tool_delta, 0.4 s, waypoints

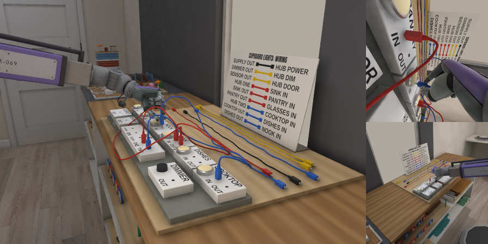R -83 285 962, 36 58 -74, 92 -8 38, 0, tips 15 39 122, 16 62 122, 7 32 71, -8 29 65, -17 31 57. Base. Camera 1212, 0 30 95, 100 1 0

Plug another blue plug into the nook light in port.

R507499504500500500500t501509497i501493499m500500500r500499498l501500501
